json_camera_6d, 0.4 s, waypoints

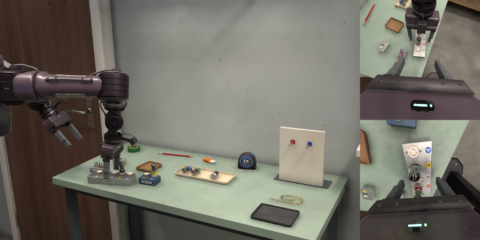R -267 200 1631, -9 95 30, -26 26 -93, 84. L -417 80 1637, 65 76 3, -26 26 -93, 80. Camera 1489, -5 -96 -26
{"right": {"position": [-0.267, 0.200, 1.631], "rotation": [0.961, 0.162, -0.224, -0.261, 0.263, -0.929], "gripper": 0.084}, "left": {"position": [-0.417, 0.080, 1.637], "rotation": [0.710, -0.602, -0.367, -0.260, 0.260, -0.930], "gripper": 0.080}}

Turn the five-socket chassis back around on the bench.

{"right": {"position": [-0.267, 0.220, 1.636], "rotation": [0.961, 0.163, -0.224, -0.261, 0.263, -0.929], "gripper": 0.084}, "left": {"position": [-0.417, 0.080, 1.638], "rotation": [0.709, -0.603, -0.366, -0.259, 0.260, -0.930], "gripper": 0.080}}
